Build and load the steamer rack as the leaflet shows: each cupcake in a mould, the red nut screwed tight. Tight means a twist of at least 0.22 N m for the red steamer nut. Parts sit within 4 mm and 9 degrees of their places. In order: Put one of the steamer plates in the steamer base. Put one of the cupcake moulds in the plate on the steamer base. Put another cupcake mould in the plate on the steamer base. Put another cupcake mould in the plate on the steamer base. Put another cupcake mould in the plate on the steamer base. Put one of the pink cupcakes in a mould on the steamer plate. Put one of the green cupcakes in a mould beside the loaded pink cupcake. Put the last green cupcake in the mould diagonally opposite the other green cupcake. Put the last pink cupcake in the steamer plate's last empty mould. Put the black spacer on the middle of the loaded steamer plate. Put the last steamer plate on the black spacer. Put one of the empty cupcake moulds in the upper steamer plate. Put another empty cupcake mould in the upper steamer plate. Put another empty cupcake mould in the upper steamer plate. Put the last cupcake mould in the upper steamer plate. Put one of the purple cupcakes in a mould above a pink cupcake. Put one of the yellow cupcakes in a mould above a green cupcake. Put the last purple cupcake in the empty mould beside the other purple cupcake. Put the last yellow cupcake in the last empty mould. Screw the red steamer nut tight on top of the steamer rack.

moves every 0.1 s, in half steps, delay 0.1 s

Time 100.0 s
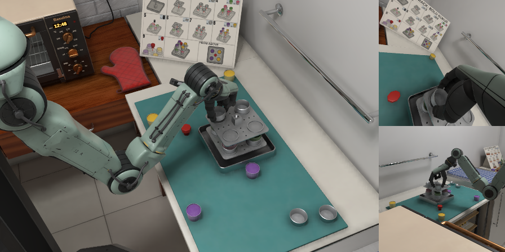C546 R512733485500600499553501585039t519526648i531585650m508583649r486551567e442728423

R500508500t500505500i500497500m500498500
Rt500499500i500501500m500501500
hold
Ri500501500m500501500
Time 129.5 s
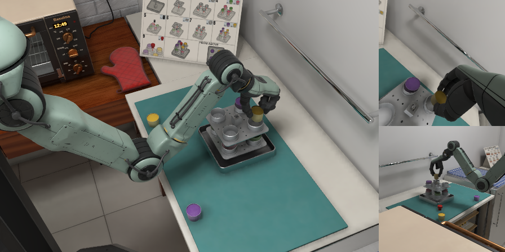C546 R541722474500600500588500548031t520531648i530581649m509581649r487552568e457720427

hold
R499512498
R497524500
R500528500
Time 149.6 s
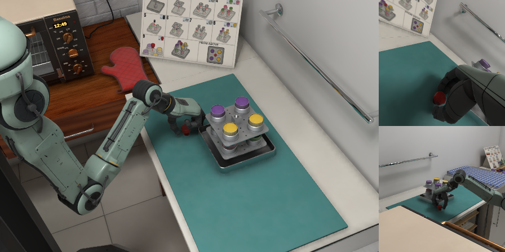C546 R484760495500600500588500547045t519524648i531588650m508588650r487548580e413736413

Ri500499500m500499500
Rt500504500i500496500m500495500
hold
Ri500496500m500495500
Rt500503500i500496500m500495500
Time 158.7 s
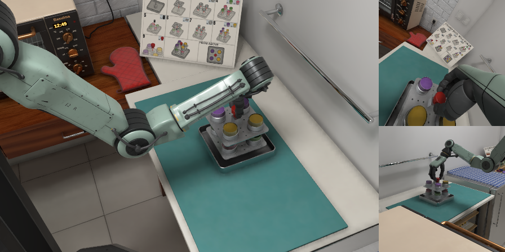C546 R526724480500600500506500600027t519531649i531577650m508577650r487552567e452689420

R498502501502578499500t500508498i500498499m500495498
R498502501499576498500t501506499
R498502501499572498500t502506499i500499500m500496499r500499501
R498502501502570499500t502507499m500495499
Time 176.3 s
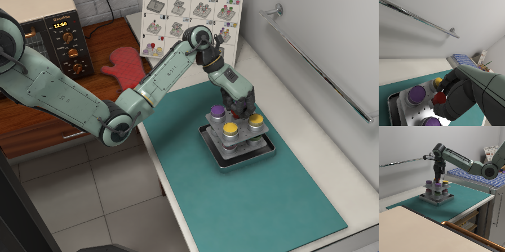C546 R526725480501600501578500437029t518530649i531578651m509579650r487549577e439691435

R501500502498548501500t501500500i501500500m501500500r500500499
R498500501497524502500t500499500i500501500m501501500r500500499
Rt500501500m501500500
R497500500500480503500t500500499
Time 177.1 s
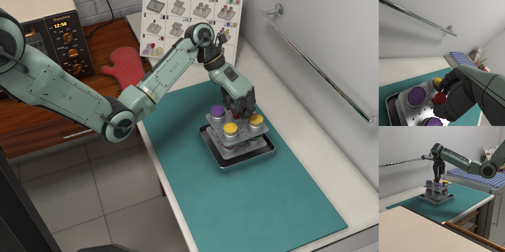C546 R526725480500600499587500451040t518525649i531583651m509584650r487549577e438691434

R500500500502422499500t501500500m499502500
R500500500502426499500i500500499r500500502
R500500497502430499500
R500500497503432500500t500501500
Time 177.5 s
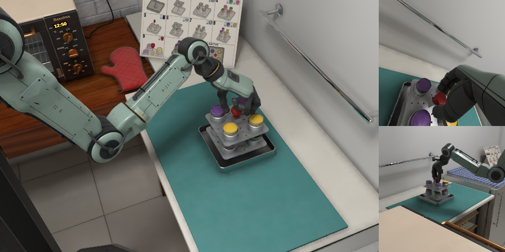C546 R526725480500600499600500500043t519525649i531586650m508587650r487549579e433695426

R500500500503432500500
R500500500502432499500
R502502499500432500500
R502502499501434502500
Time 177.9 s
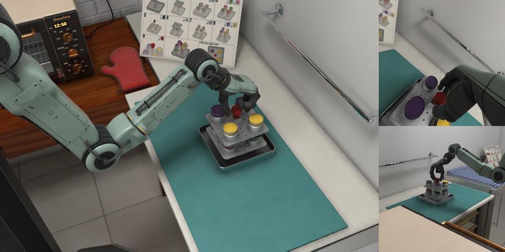C546 R526725480501600499586500551042t519526649i531586650m508587650r487549579e432697419

R502500499501434502500
R502498499501432502500
R500500500501430502500
R501500502501430502500
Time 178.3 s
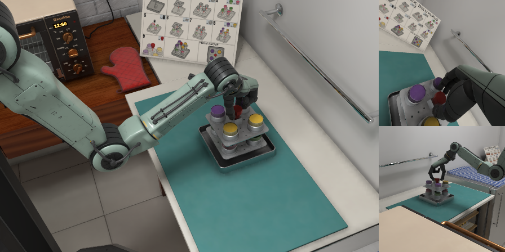C546 R526725480501600499549500587042t519526649i531586650m508587650r487549579e439695418

R500500500500426503500
R502500499500420503500
R502500499500416503500
R502498499500416503500
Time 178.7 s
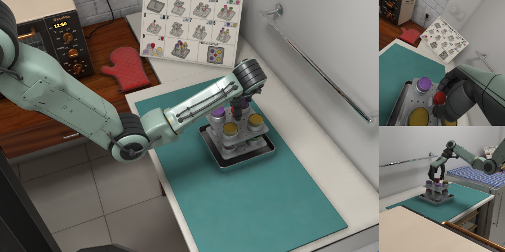C546 R526725480501600500492500600042t519526649i531586650m508587650r487549579e453689420

R500496500500420503500t500503500i500499501m500498500
R500496500500440503500t500507500i500496501m500494500
R500498500500462503500t500510500i500492500m500491500
Rt500511500i500490500m500490500
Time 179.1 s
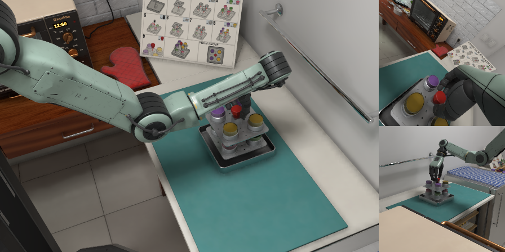C546 R526725480500600500441500581032t519531649i531582650m508581650r487549579e469676427

R500500500498496501500t500500499i500489500m500489500
Rt500505498i499497499m500499499
Rt501513496i498496497m500497497r500500497
Rt502522494i498495497m500496496
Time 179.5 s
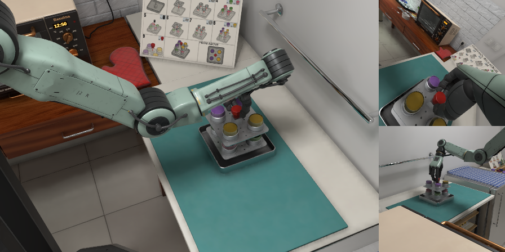C546 R526725480500600500440500580029t519530649i531578651m508578650r487549579e469675427

Ri499493497m500494497r500500496
R499498498500508500500t502519495i499491498r500500497
R498498501500532500500t502517496m500492498r500500497
R498498501500558500500r500500497
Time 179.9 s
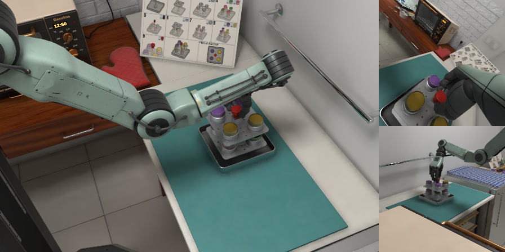C546 R526725480500600500445500583027t519533648i531580650m508579649r487549575e469676427

R497498500502574499500r500500497
R498500501502582499500t502518495r500501497
R498500501500582500500t502515496i499493498m499494497r500501497
R498500501499580498500t502513497i499494499m499495498r500501497
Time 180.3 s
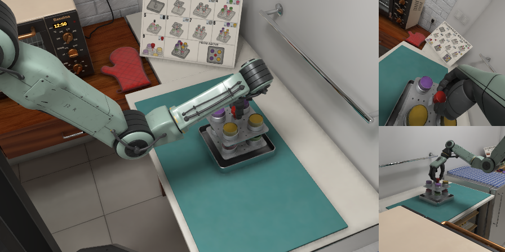C546 R526725480499600500499500600027t519533649i531580650m508579650r487549571e456687421

R500500503500578497500t502510498i499496499m500496499r500501497
R500498503500574497500t502510498m500497499
R501498502500570500500t502509498r500502499
R501500502500570500500i499497499m500497499
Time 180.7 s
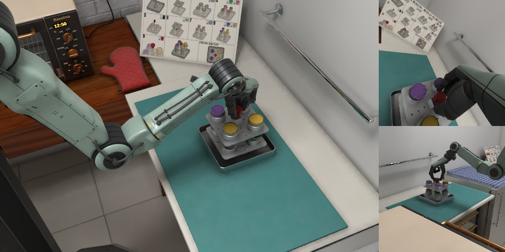C546 R526725480499600500555500584028t519532649i531580650m508579650r487551568e441694418

R500500503499568498500t502508498
R500498503499566498500t502509498
R501498502499566498500t502511498i499496499
R501498502499568498500t503512498m500496499
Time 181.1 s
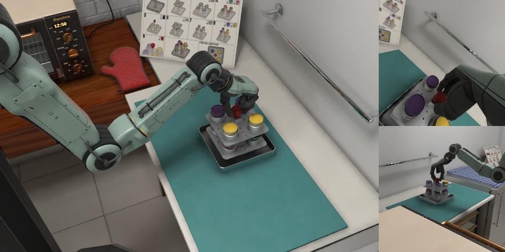C546 R526725480499600501589501545029t519532649i531580650m508579650r487552568e433697419

R501498502499568498500
R502500503499570498500
R502500503497570500500t503510497i500496499
R502498503497574500500t503509498m500497499
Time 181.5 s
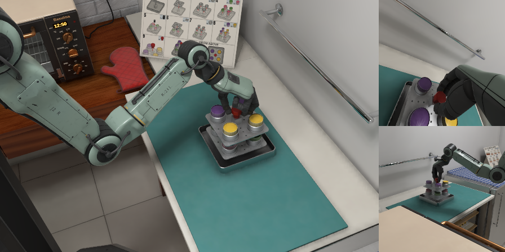C546 R526725480500600501600500493028t519532649i530580650m508579650r487552568e432696424

R502498503497576500500i500497499m500498499
R502498503497578500500
R502498503498582501500t503510498m500497499
R504498502498572501500t501505499i500499500m500498499
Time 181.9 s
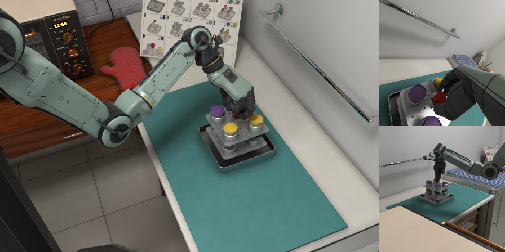C546 R526725480501600501573500432029t518532649i531580650m508579650r487552568e441689438

R503498500498550501500t500499500i500499500m500499500
R503498500498528501500i500501500m500501500
Ri500501500m500499500
R500498500498482501500m500501500
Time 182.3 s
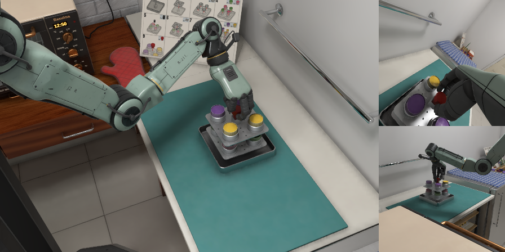C546 R526725480501600501554500416031t517530649i531580650m508580650r487552568e446684443

R500500500498454501500t501500500i500501500m500501500
R500500500500434500500t501496500i500505500m500505500
R499500498500422500500t501494500i500505500m500508500r500498505
R498500497500418500500m500506500r500499506
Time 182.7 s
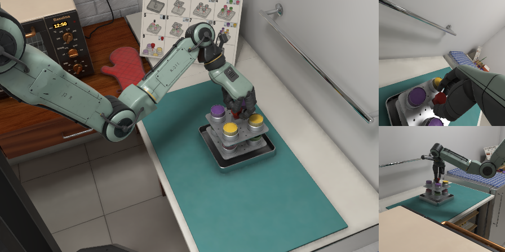C546 R526725480500600500582500443036t519528649i531583650m508583650r487552568e441689437

R499500498500422500500t501499500i500502500m500502500r500499506
R500500500502426499500t500501500r500499506
R500502500502428499500r500498505
R499502498502430499500r500498505
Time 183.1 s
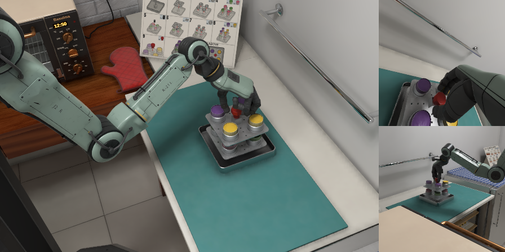C546 R526725480500600500600500499042t519525649i531586650m508587650r487550576e433695426

R499500498502432499500
R502500499500434500500
R502500499501434502500
R500502500501432502500
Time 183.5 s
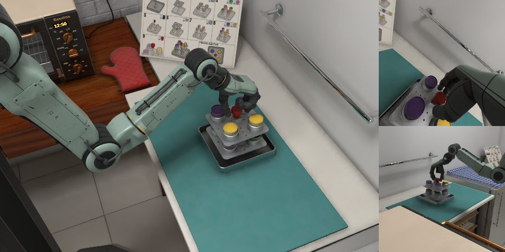C546 R526725480500600499584500554042t519525649i531586650m508586650r487548580e433697419

R500500500501432502500
R502500499501432502500
R502500499501430502500
R500500500501428502500
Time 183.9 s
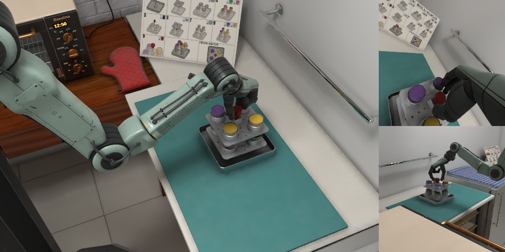C546 R526725480501600499551500586042t519525649i531586650m508586650r487548580e439695418

R500500500501426502500
R500500500500420503500
R500500500500416503500
R503498500500416503500
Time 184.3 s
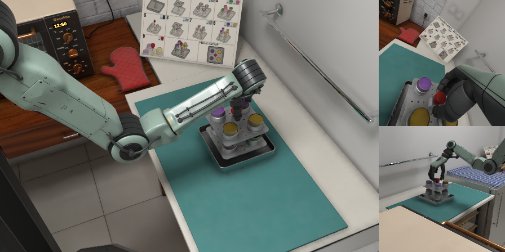C546 R526725480501600500486500599042t519526649i531586650m508586650r487548580e456686421

R500498500500418503500t500503500i500499500m500498500
R500498500501438502500t500506500i500495500m500495500
R500498500501460502500t500509500i500492500m500491500
R497498500498480501500t500511500i500490500m500489500
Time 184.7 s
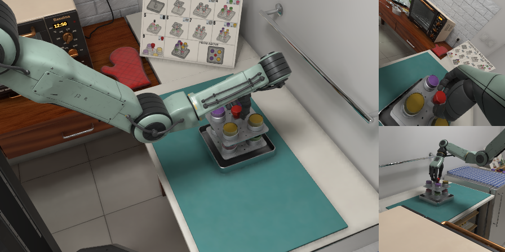C546 R526725480500600501444500583035t519529649i531583650m508583650r487548580e467678426

R499498498498500501500t500505500i500489500m500489500
R500500500500528500500t501506498i499499499m500499499r500500499
R499502498500556500500t501514496i498497498m500497497r500500497
R500502497500576500500t502521494i498495497m500496496r500500496
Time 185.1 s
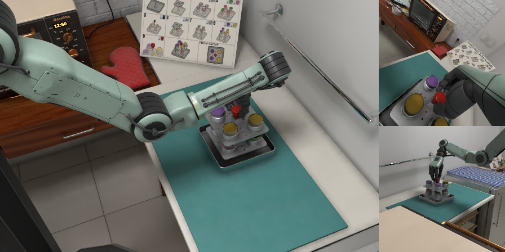C546 R526725480500600500452500588029t519531649i532579650m508578651r487548579e467678426

R500500500500584500500t503519495m500494497
R498500501500584500500t503516496i499492498m500493497r500500496
R500498503502580499500t502513497m499493498
R500498503500578497500t502512497i499494499m499494498r500500497
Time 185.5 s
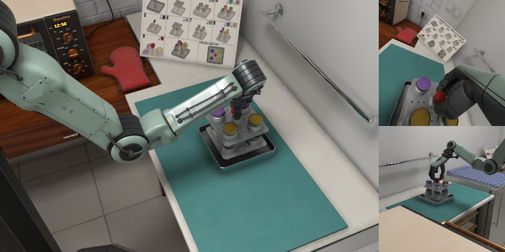C546 R526725480499600500513500599027t519533649i531580650m508579649r487548574e452689420

R498498501500574497500t502511497m500495499r500501497
R500498503502570499500t502511498i499495499m500496499r500501497
R501500502500568500500t503510498i499496499m500496499r500501497
R501498502499566498500t503509498m500497499r500501497
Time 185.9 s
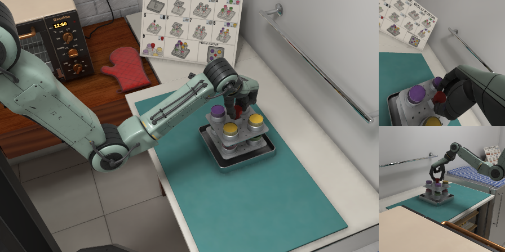C546 R526725480499600500569500572028t519532649i531579650m508578650r487549570e437696418

R500498503499566498500t502508498i499497499
R500500503499568498500m500498499r500502499
R501498502499568498500r500501501
R501498502499568498500t503510498
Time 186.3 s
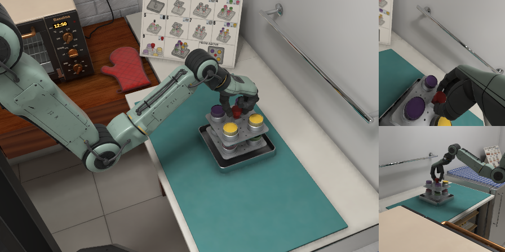C546 R526725480499600500594501535028t519532649i531579650m508578650r487551568e432697419

R501498502499570498500t503512498i499496499m500496499r499500500
R501498502499572498500t503513497i499495499
R502498503500574500500r500500499
R502498503500576500500t502511498
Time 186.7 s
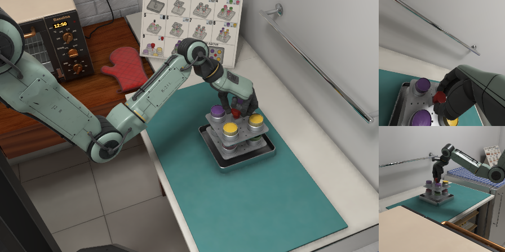C546 R526725480500600501597500475028t519532649i531579650m508578650r486551569e434694428

R502498503497578500500i500496499m500497499r500501499
R502498503498582501500t503510498
R501498502498574501500t502506499i500498500m500498500
R503498500497554500500t501500500i499500500m500499500r500499501
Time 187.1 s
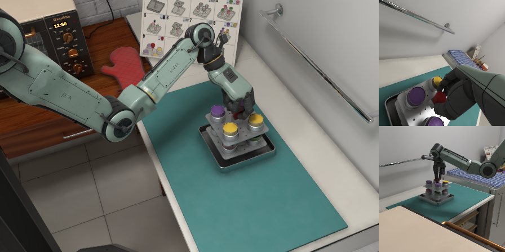C546 R526726480500600501566500425028t518532649i531579650m508578650r486552568e443687440

R503498500498532501500t501499500i499501500m500501500
R503498500498514501500
R501498502500490500500t501501500m500499500
R500500500500460500500m500499500
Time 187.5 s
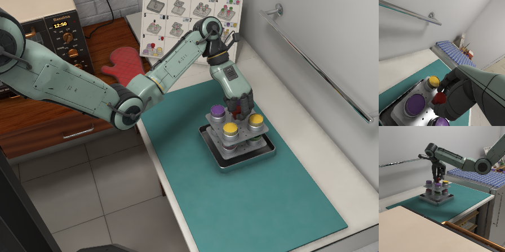C546 R526725480500600500558500418031t518530649i530580650m508580650r486551569e445685443

R500500500500436500500t501498500i500503500m500503500
R499500498500424500500t500494499i500506500m500508499r500499502
R499500498500420500500t501494499m500509499r500499506
R500502497500422500500t501497500m500505500r501498508
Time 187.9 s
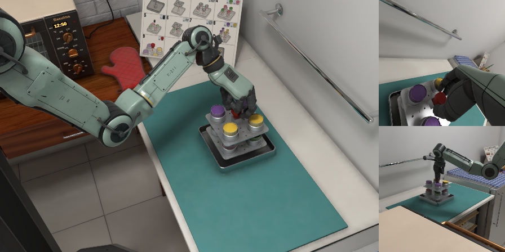C546 R526725480500600499592500461041t519525648i530585650m508586650r486550571e437693432

R500502500502426499500t501500500m500501500r500499507
R500500500502428499500t500502500m500499500r500499505
R499500498502430499500
R499500498503432500500m500499500r500500502
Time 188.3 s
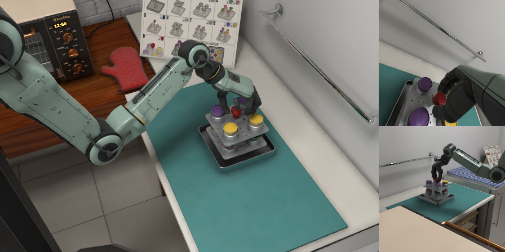C546 R526725480500600499600500510042t520525648i530586650m508587650r486549578e433696424

R502500499501434502500r500500501
R502500499501434502500
R500502500501434502500
R500500500503432500500
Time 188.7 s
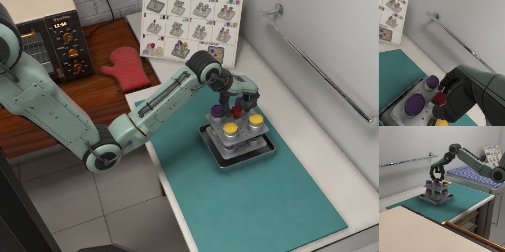C546 R526725480500600499578501563041t519526648i530586650m508586650r486549580e434696418

R502498499503432500500
R502500499501432502500
R501500502500430503500
R500500500500426503500
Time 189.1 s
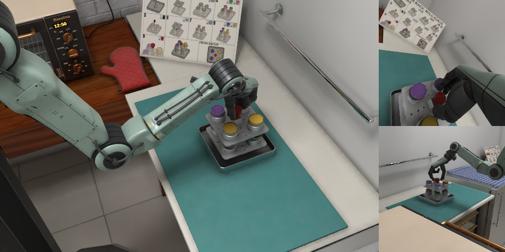C546 R526725480501600500541500591041t519526648i530586650m508586650r486549580e441694418

R502500499501422502500
R502500499501418502500
R500500500500416503500
R500498500498416501500m500499500
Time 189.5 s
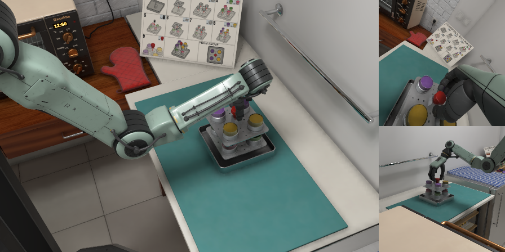C546 R526726480501600500481500598041t519526648i530586650m508586650r486549580e456687421

R500498500498434501500t500504500i501496500m500496500
R498498501500456503500t500507500i501492500m500492500
R497498500500478503500t500510500i500490500m500490500
Rt500510500i500489500m500489500
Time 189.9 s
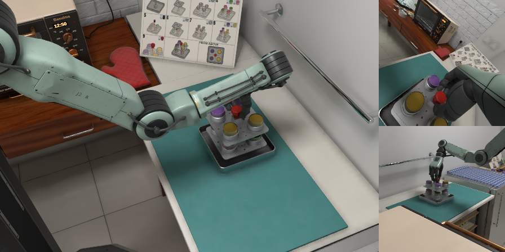C546 R526725480500600500441500581032t520530649i531581650m508581650r486549580e468677427

Rt500501500i499499500m500501500
Rt501508497i499497498m500499498r500500498
R502502499t502515495i498495497m500496496r500500496
Rt502517495i499492497m500494497
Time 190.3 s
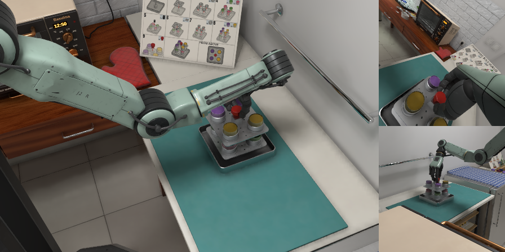C546 R526726480500600500440500580028t519532648i531579650m508579649r486549578e469676427

Rt502517496i499490498m500492498r500500496
R500498500500522500500r500500497
R500498500500552500500r500500497
R499500498499572498500r500501497
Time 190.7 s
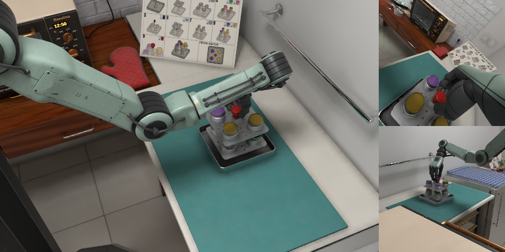C546 R526725480500600500451500587027t520532648i531579650m508578650r486549574e468677426

R499500498499580498500
R500500500502582499500t501513497i499493498m500494498r500501497
R500500500502580499500t502511497i499494498m500496498r500501497
R498500501500578500500t501509498i499495499m500497499r500501497
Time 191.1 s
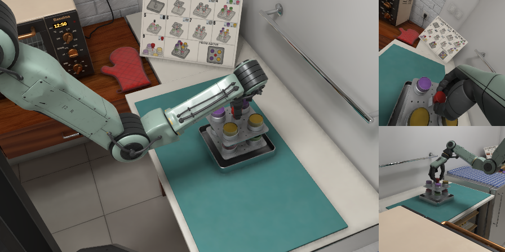C546 R526725480500600500510500599027t519532648i531579650m508578650r486550570e453689420

R498500501499574498500t501508498i499496499r500501498
R500500500499570498500t502509498r500501499
R500500500499568498500r500501499
R498500501499566498500
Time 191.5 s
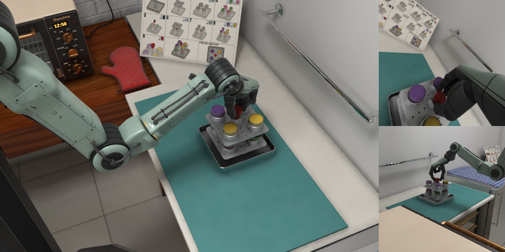C546 R526726480499600500562500578028t519532648i531579650m508578650r486551568e439695418

R500500503500566500500
R501500502500566500500
R501500502499566498500
R500500503499568498500t502510498i499495499
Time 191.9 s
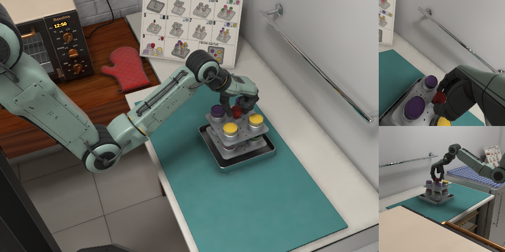C546 R526726480499600501593500537028t519531648i531579650m508578650r486552567e433697419

R500500503497570500500
R501500502497570500500
R501500502498572501500
R501500502498574501500
